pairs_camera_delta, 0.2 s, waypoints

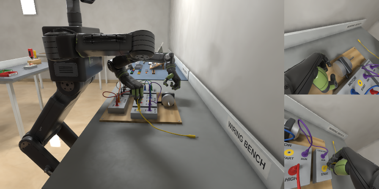R -21 35 885, 12 97 21, 81 3 -58, 0, tips 16 44 124, 24 50 125, 6 49 125, -9 41 61, -21 40 55. L 168 -38 1087, -54 80 -27, -84 -48 24, 14, tips 17 -27 107, 17 -68 108, 6 -44 74, -10 -40 66, -21 -39 60. Base. Camera 407, 0 -94 -33

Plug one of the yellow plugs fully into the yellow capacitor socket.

R: position x=-1 y=+5 z=+3 rotation rx=-0.1 ry=-0.2 rz=+0.5 grip=+1 thumb thumb_x=-1 thumb_y=+4 thumb_z=-1 index index_x=-1 index_y=-2 index_z=-1 middle middle_x=+0 middle_y=-2 middle_z=-1 ring ring_x=+0 ring_y=-1 ring_z=+1 little little_x=+0 little_y=+0 little_z=+0 | L: position x=+0 y=+0 z=+0 grip=+1 thumb thumb_x=+0 thumb_y=+0 thumb_z=+0 index index_x=+0 index_y=+0 index_z=+0 middle middle_x=+0 middle_y=+0 middle_z=+0 little little_x=+1 little_y=+0 little_z=+0 | base forward=+0 left=+0 turn_left=+0.0
